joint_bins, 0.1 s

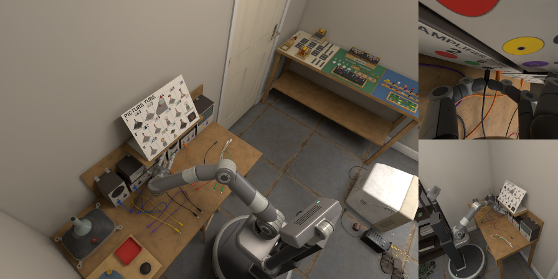R joints -5 48 33 82 -108 86 116, 776 115 47, 51 -58 -63, 8 -70 71, 3, tips 0 -18 160, 30 123 159, 0 9 160, -30 124 157. Torso joints 532. Camera 117 593 1460, 33 -49 -81, -77 -63 7

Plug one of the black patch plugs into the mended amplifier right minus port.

128 129 128 127 128 128 128 0 128 128 128 128 128 128 128 128 128 128 128 128 128
